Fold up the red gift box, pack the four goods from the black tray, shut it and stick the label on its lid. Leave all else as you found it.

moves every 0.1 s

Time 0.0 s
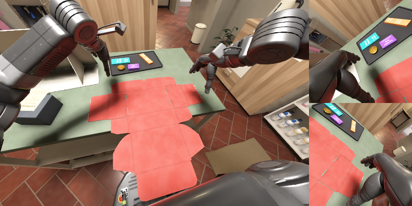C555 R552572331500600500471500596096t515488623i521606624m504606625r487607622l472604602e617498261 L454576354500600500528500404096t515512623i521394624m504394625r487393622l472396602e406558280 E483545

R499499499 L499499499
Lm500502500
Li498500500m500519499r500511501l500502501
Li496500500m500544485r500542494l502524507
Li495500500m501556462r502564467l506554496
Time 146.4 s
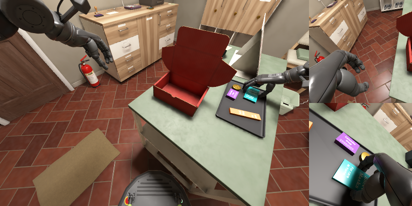C551 R641608355500600500423500564054t515511624i523580625m506580625r490540564l479539558e624558276 L455558348526597501501500400032t515477625i524430625m506430626r490459566l479461559e384523270 E500541

R499495499t500515499m500491499r500500497l501501498
R499490499l500500498
R499479499r500500497l500500498
R499467499
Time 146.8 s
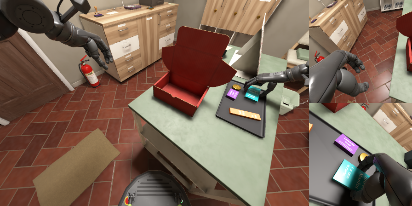C551 R641605355500600500423500564053t515511624i524579625m507579625r490540561l479540554e624556276 L455558348526597501500500400032t515477625i524430625m506430626r490459566l479461559e384523270 E500541

R498467499r500501497l500501498
R498481498
hold
Rt501516498r499501498l500501498
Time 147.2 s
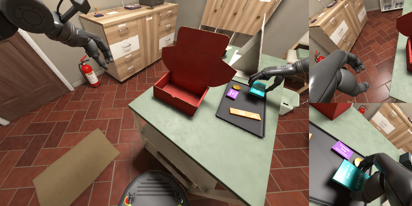C551 R641596355500600500423500564053t515511624i524579625m507579625r490541558l479541552e624553276 L455558348526596501501501400032t515477625i524430625m506430626r490459566l479461559e384524270 E500541

hold
R498498498
R492497490r500501499e513499479
R485495481
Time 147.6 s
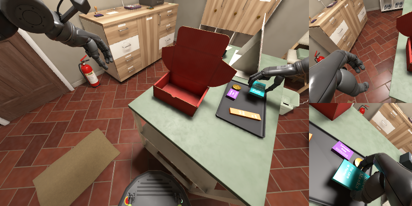C551 R640596354500600500423500564053t515511624i524579625m507579625r490542556l478541551e626553273 L455558348526597501501500400032t515477625i524430625m506430626r490459566l479461559e384523270 E500541

R480494474
R476492471
R469491465
R463489461
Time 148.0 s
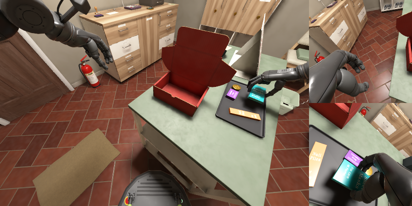C551 R632595345501600500423501564053t515511624i524579625m507579625r490542556l478541551e636553256 L455558348526597501500501400032t515477625i524430625m506430626r490459566l479461559e384524270 E500541

R458487459
R456486461500499501500
R454485465
R452485470
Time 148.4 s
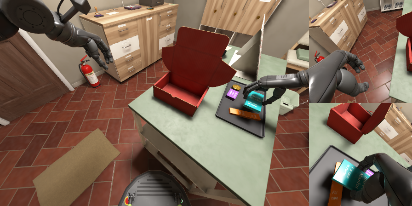C551 R616590330501600500423500563053t515511624i524579625m507579625r490542556l478541551e640552239 L455558348526596501500501400032t515477625i524430625m506430626r490459566l479461559e384524270 E500541

R449484476500499500500
R446483482
R445483490500499501500
R444485498500499501500
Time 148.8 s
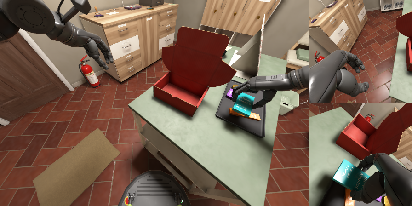C551 R593584321501600500422500563053t515511624i524579625m507579625r490542556l478541551e640552237 L455558349526597501501500400032t515477625i524430625m506430626r490459566l479461559e384524270 E500541

R443487506e494496534
R444489514500499500500e490493543
R446491521500499500500e486491548
R449494526
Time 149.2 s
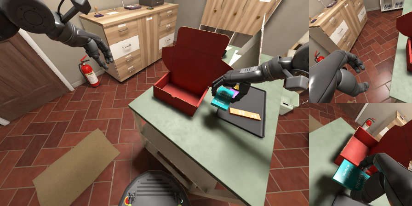C551 R573580324501600500421500562053t515511624i524579625m507579625r490542556l478541551e637550253 L455558348526597501501500400032t515477625i524430625m506430626r490459566l479461559e384523270 E500541

R451496529500499500500t502515499r500501500
R452499532
R454502534
R455504536501499501500e468497545
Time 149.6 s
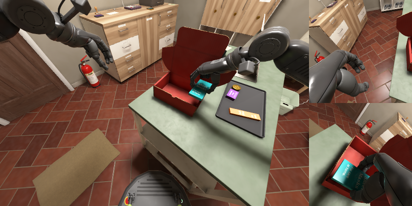C551 R553579337501600499421501561053t516511624i524579625m507579625r490543556l478541551e626548274 L455558348526597501501500400032t515477625i524430625m506430626r490459566l479461559e384524270 E500541

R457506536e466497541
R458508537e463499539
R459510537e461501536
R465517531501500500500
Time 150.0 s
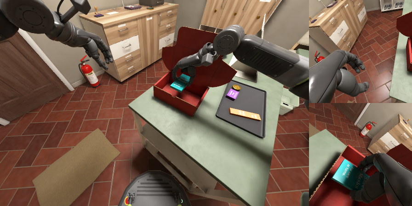C551 R534583353500600499420501560053t516511624i524579625m507579625r490543556l478541551e611547290 L455558348526596501501501400032t515477625i524430625m506430626r490459566l479461559e384523270 E500541

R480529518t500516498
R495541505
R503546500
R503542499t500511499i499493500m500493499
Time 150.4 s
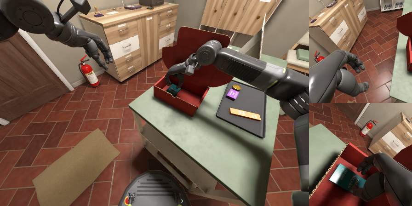C551 R528598358500600500420500560032t516524623i523572624m506572624r490543556l478541551e607554293 L455558348526596501501501400032t515477625i524430625m506430626r490459566l479461559e384524270 E500541

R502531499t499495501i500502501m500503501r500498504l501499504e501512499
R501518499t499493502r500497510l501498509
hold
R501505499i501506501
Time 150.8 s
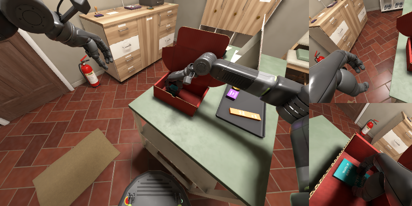C551 R529606358499600501420499560036t515520624i523570624m506573624r490540564l479539558e607557293 L455558348526596501501501400032t515477625i524430625m506430626r490459566l479461559e384524270 E500541

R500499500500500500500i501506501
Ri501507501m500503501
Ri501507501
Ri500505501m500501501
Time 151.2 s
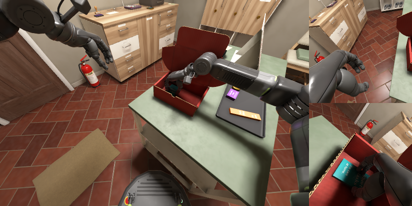C551 R528605358499600501420499560040t515519625i524574625m506574625r490540566l479539560e607557293 L455558348526596500500500400032t515477625i524430625m506430626r490459566l479461559e384524270 E500541

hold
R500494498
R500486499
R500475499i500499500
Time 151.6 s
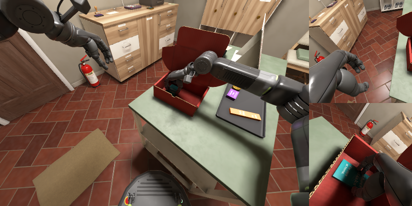C551 R528603358499600501420499560042t515519625i524578626m506575626r490540566l479539560e607556293 L455558348526596501501500400032t515477625i524430625m506430626r490459566l479461559e384523270 E500541

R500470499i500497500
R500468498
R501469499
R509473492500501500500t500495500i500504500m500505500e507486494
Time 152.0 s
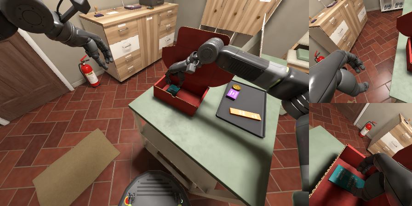C551 R528593358499600501420499560041t515519625i524575626m506575626r490540566l479539560e607551293 L455558348526596501501501400032t515477625i524430625m506430626r490459566l479461559e384523270 E500541

R524481478500503500500t500489500i500510500m500510500
R536486466500507500500t500486500i500514500m500513500
R541489462499510500500i500510499
R541489462499513500500
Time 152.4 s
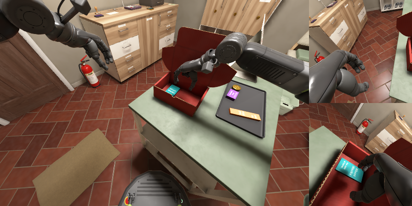C551 R538586349499600501424499565063t515508625i524587626m506586626r490540566l479539560e619548283 L455558348526596501500500400032t515477625i524430625m506430626r490459566l479461559e384524270 E500541

R541491463499514500500
R541492464499514500500
R542492465499513500500
R544493465500514499500
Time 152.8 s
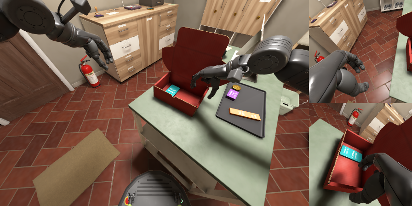C551 R557582333499600500440499580069t515505625i524589625m506589626r490540566l479539560e632548265 L455558348526596501500500400032t515477625i524430625m506430626r490459566l479461559e384524270 E500541

R544495468499514499500
R547497473499514500500
R550499481499513500500
R552504493499513500500
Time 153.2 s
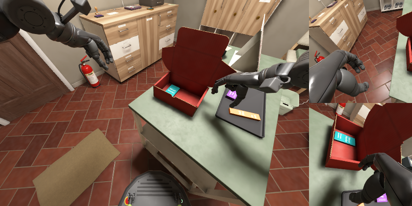C551 R576581323499600500456499590069t515505625i524589625m506589626r490540566l479539560e639550245 L455558348526596501501501400032t515477625i524430625m506430626r490459566l479461559e384524270 E500541

R550507507499513499500
R547509520500514499500
R542510529500514499500
R539510535500514500500
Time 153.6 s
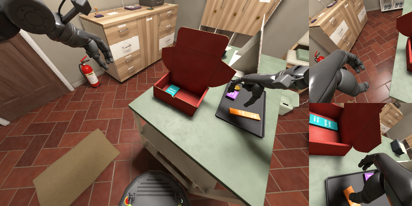C551 R593584328500600500472500596069t515505625i524589625m506589626r490540566l479539560e640552239 L455558349526596501501501400032t515477625i524430625m506430626r490459566l479461559e384524271 E500541

R536510539500514500500
R535509540500514499500e496497523
R533508541500513499500
R533506542501513499500
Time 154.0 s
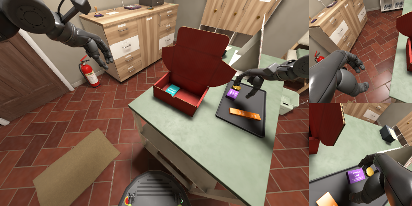C551 R610589345499600499493501600069t515505625i524589625m506589626r490540566l479539560e638551248 L455558348526597501501500400032t515477625i524430625m506430626r490459566l479461559e384524270 E500541

R531507543501514499500
R531507543501513499500
R531507543501509499500
R525504534501505499500
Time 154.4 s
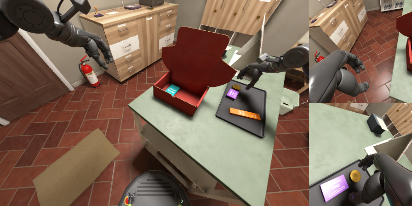C551 R624592363499600499510501600069t515505625i524589625m506589626r490540566l479539560e633551262 L455558348526597501501501400032t515477625i524430625m506430626r490459566l479461559e384524270 E500541

R512501518
R502498505501501499500
hold
hold
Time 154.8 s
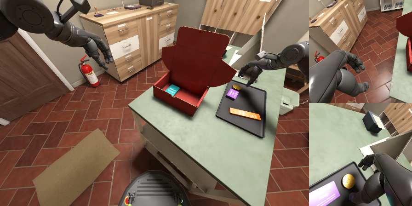C551 R627593367500600499512501599069t515505625i524589625m506589626r490540566l479539560e631551266 L455558348526597501501501400032t515477625i524430625m506430626r490459566l479461559e384523270 E500541

hold
hold
R499499500
hold
R499498500
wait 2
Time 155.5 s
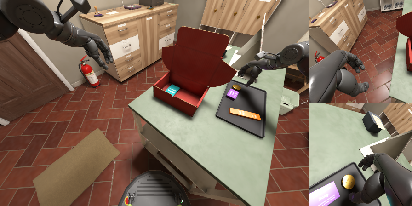C551 R627593368500600499512501599069t515505625i524589625m506589626r490540566l479539560e631551266 L455558348526597501501500400032t515477625i524430625m506430626r490459566l479461559e384523270 E500541

hold
R498509501i500499501
R497519503t500504500i500497500m500498499r500500499l500500499
R497526504t500501500r500500501l500499500e497505506
R498524503t500502500i499500500r500499500
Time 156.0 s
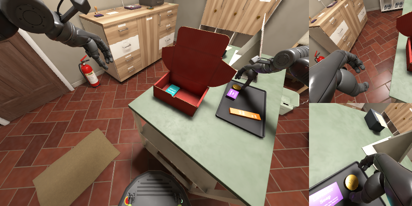C551 R626600369500600499512501599065t515507625i524587625m506587625r490540566l479539559e630553267 L455558348526597501501500400032t515477625i524430625m506430626r490459566l479461559e384524270 E500541

R498521501t500508500i500497500m500496500r500500499l500500499
R499518499t500499500i500499500m500499500r500501500l500501500
R499511499t500505500i500495500m500497500r500501499l500501499
R500506499t500498500i500501500m500501500r500500501l500500501
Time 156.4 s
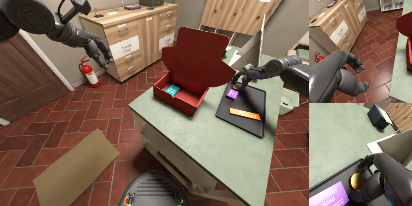C551 R626608370500600499512501599061t515509625i524585625m506585625r490541566l479539559e630555268 L455558348526597501501500400032t515477625i524430625m506430626r490459566l479461559e384524270 E500541

R499501499i500501500
Ri500502500
Rt500502500i500497500m500497501
Rt500508500i500491500m500491501
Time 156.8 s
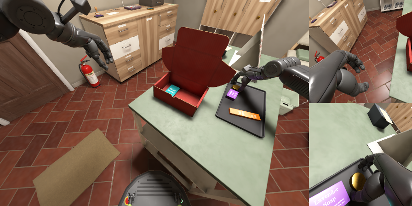C551 R626608370500600500512500599061t515509625i524585625m506585625r490540566l478539560e630556268 L455558348526596501501501400032t515477625i524430625m506430626r490459566l479461559e384524270 E500541

Rt500511500i500488500m500488500
Rt500511500i500488500m500488500
Rt500510500i500495500
R500500499t500499500i500495500m500500499
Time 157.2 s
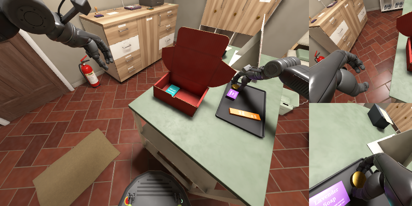C551 R626608370500600500512500599041t515518625i524573626m506574626r490540566l478539560e630556268 L455558348526596501501501400032t515477625i524430625m506430626r490459566l479461559e384524270 E500541

Rt500504499i500498499m500498499r500500499l501500499
Rt501509498i499495499m500495498r500500497l501500497
Rt501515497i499494499m500493499
Ri499494499r500500497
R500499499t501515497i499492498m500492498r500500497l501500497
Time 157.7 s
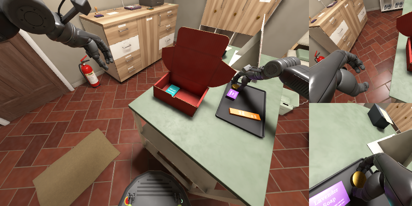C551 R626608370500600500512500599039t515519624i524572625m506574625r490540563l479539557e630556268 L455558348526596501501500400032t515477625i524430625m506430626r490459566l479461559e384524270 E500541

R500494499
R500487499i499492499r500500497
R499473499t500510499i500495500m500494499r500500497l500500498
R499465499l500500498
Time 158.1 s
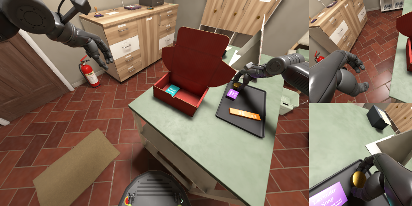C551 R626604370500600499512501599039t515519624i524572625m506573625r490540560l479539554e630554267 L455558348526597501500500400032t515477625i524430625m506430626r490459566l479461559e384524270 E500541

R499472499r500501497
Ri499495499l500501498
hold
hold
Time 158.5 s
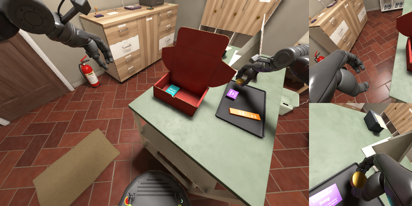C551 R626597370500600499512501599039t515518625i524571626m506573625r491541557l479540552e630553268 L455558348526596501501501400032t515477625i524430625m506430626r490459566l479461559e384524270 E500541

Rr499501499l500501499
hold
hold
R499498498t501512498r500502499l500501500
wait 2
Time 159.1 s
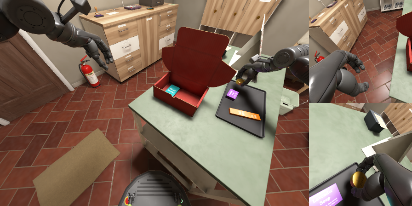C551 R626597369500600499512501599039t515518625i524571626m506573625r490542556l478541551e630553267 L455558348526597501501501400032t515477625i524430625m506430626r490459566l479461559e384524270 E500541

R500498499
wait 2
R486495481
R472492463500499500500
R465490453500495500500
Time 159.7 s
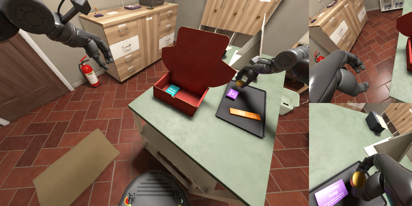C551 R621596363500600499512501599039t515518625i524572626m506573625r490543556l478542551e633552261 L455558348526597500500500400032t515477625i524430625m506430626r490459566l479461559e384524270 E500541

R465490453500490500500t501513498i499494499
R464490454499487500500t501514497m500493498
R464490454499485500500t501516497i499493498m500492498
R463490455499485501500
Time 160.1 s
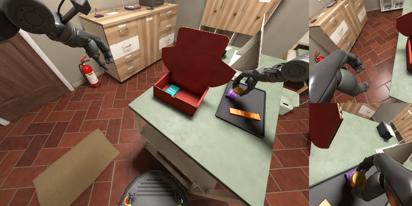C551 R609593347501600500498500600039t515519624i524572626m507573625r490543556l478542551e638552248 L455558348526596501500501400032t515477625i524430625m506430626r490459566l479461559e384524270 E500541

R462489455499484501500t501515497
R461489457499484501500
R459488459500484500500
R456488463500485500500
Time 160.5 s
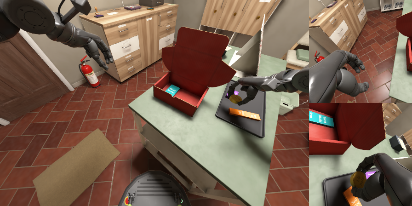C551 R592588328501600500475500597039t515519624i524572625m507573625r490543556l478542551e640552239 L455558348526596501500500400032t515477625i524430625m506430626r490459566l479461559e384524270 E500541

R452487468499484500500
R448489479499484501500e498494518
R445490491499485501500
R444492504500485500500t501513498i499494499m499493498
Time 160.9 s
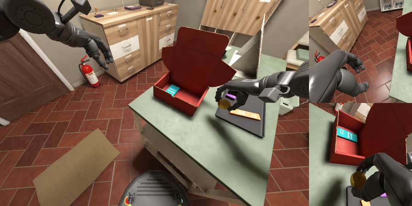C551 R575585319500600500457500590039t515519624i524572625m507573625r490543556l478542551e639550245 L455558349526597501501500400032t515477625i524430625m506430626r490459566l479461559e384524271 E500541

R446495514500485500500t501511498i499495499m499494498
R448497523500484500500
R451499527500485501500e474493553
R452500531500485501500i500495499
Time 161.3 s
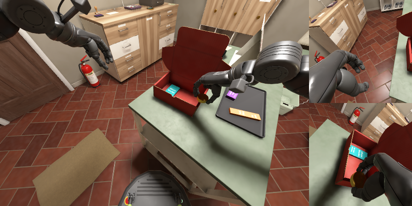C551 R551583327501600499437501577039t516518624i523572625m506573625r490543556l478542551e631547266 L455558348526597501501500400032t515477625i524430625m506430626r490459566l479461559e384524270 E500541

R455500533500485500500
R456502535500485500500t500514498i500494499m500493498
R457502536501486501500t500516497i499493499
R457503537501491501500
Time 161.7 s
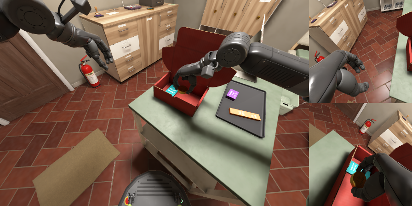C551 R533584341501600499422501563039t515518624i524571625m506573625r490543556l478542551e616547285 L455558348526597501501500400032t515477625i524430625m506430626r490459566l479461559e384524270 E500541

R461505535501496500500e461499533
R475517522501499500500
R490529509
R501537500
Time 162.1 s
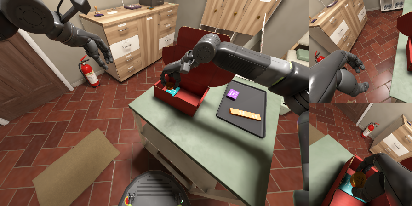C551 R522591351501600499419501559039t515519624i524571625m506573625r490543556l478542551e606549294 L455558348526596501501500400032t515477625i524430625m506430626r490459566l479461559e385523270 E500541

R502536498t500510499i499495499m501494499
R502530499
R501521499
R501512499
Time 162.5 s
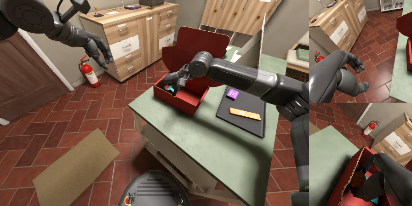C551 R522603351501600500420501559039t515518625i524571625m507573626r490543556l478542551e606556294 L455558348526596501501501400032t515477625i524430625m506430626r490459566l479461559e384523270 E500541

R501506499t500509499i500497500m500496499
Rt500503500i500499500m500499500
Rt500499500i500501500m500501500
Rt500499500i500501500
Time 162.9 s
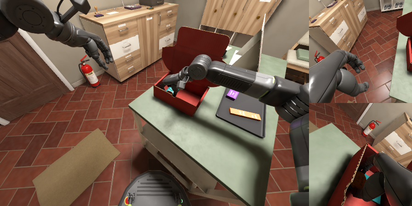C551 R522605351501600500420501560040t515517625i524572626m507573626r490543556l478542551e606557294 L455558348526596501501501400032t515477625i524430625m506430626r490459566l479461559e384524270 E500541

Rt500498500i500502500m500502500
Rt500498500i500503500m500503500
Rt500495500i500508500m500508500r500499501l500499501
Rt500494500i499512500m500511500r500499502l500500503
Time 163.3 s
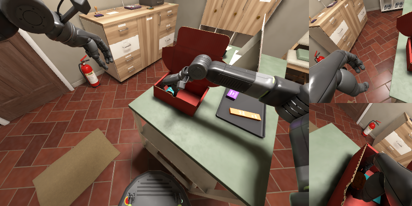C551 R522605351501600500420501560047t515514625i524575626m507576625r490543556l478542551e606557294 L455558348526596501501500400032t515477625i524430625m506430626r490459566l479461559e384524270 E500541

Rt500496500i499512500m500510500r500498506l500499504
Ri500507499m500508499r500499504l501498506
Ri500500499r500497504
Rt501501500i501497500m499503500r500498503l500500502
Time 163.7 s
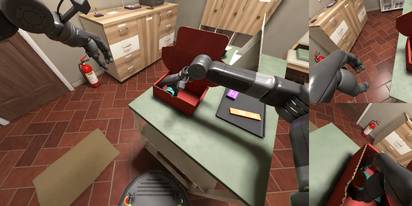C551 R522605351501600500420501560061t514510625i523586625m507586625r490541561l478540556e606557294 L455558348526596501501500400032t515477625i524430625m506430626r490459566l479461559e384524270 E500541

R500499499m499500500r500499503l500500502
Rr500500502
Ri500499500m500498500r500500502l501499502
Rm500497501r500500502
Rm500497501r500501501
Rm500497500r500501501
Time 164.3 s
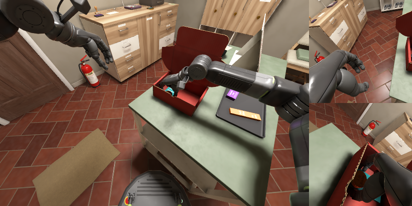C551 R522605351501600500420501560058t515511625i524583625m506585625r490539565l479539560e606557294 L455558348526596501501501400032t515477625i524430625m506430626r490459566l479461559e384523270 E500541

R501500499
R502500499
Rm501498500
hold
